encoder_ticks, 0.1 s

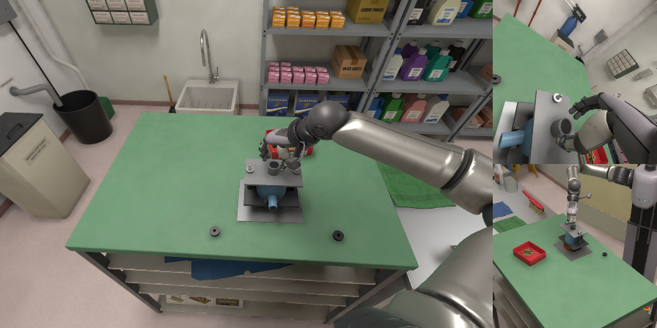R joints 120 82 64 117 -94 -55 15, 476 -249 175, 0 0 -100, 93 37 0, 38, tips 13 14 104, 20 65 106, 5 64 105, -8 34 55. Torso joints 829. Base. Head -22 48. Camera 123 -32 620, 62 -25 -74, -38 -93 0
3413,2984,2773,3375,983,1420,2213,38,13,14,104,20,65,106,5,64,105,-8,34,55,829,0,0,2048,1797,2594

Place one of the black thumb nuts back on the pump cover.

3444,2949,2793,3408,1002,1386,2255,38,13,14,104,20,65,106,5,64,105,-8,34,55,829,0,0,2048,1797,2594
